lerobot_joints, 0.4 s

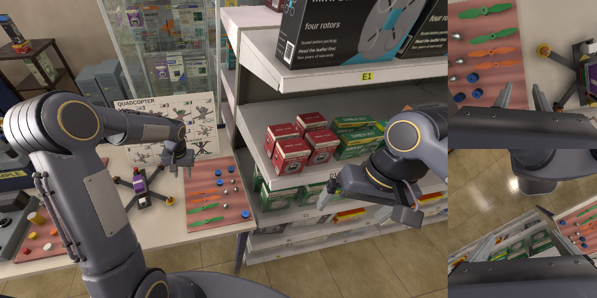R joints -18 -7 3 108 -18 86 23, 307 -205 305, 0 0 -100, 0 100 0, 110. L joints 5 28 -2 101 -25 51 22, 459 278 93, 0 0 -100, -21 98 0, 40. Torso joints 542. Base. Camera 51 18 701, 68 16 -72, 23 -97 0
{"right_j1.pos": -18.1, "right_j2.pos": -7.1, "right_j3.pos": 3.0, "right_j4.pos": 108.3, "right_j5.pos": -18.4, "right_j6.pos": 86.5, "right_j7.pos": 23.5, "right_grip.pos": 100, "left_j1.pos": 4.8, "left_j2.pos": 27.9, "left_j3.pos": -1.9, "left_j4.pos": 101.3, "left_j5.pos": -24.8, "left_j6.pos": 51.1, "left_j7.pos": 21.6, "left_grip.pos": 37, "t1.pos": 542.1, "forward.pos": 0.0, "left.pos": 0.0, "turn_left.pos": 0.0}

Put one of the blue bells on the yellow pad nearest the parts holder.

{"right_j1.pos": -18.1, "right_j2.pos": -7.2, "right_j3.pos": 3.0, "right_j4.pos": 108.4, "right_j5.pos": -18.3, "right_j6.pos": 86.5, "right_j7.pos": 23.5, "right_grip.pos": 100, "left_j1.pos": -4.5, "left_j2.pos": 39.7, "left_j3.pos": 1.8, "left_j4.pos": 95.2, "left_j5.pos": -27.7, "left_j6.pos": 50.4, "left_j7.pos": 22.6, "left_grip.pos": 37, "t1.pos": 542.1, "forward.pos": 0.0, "left.pos": 0.0, "turn_left.pos": 0.0}
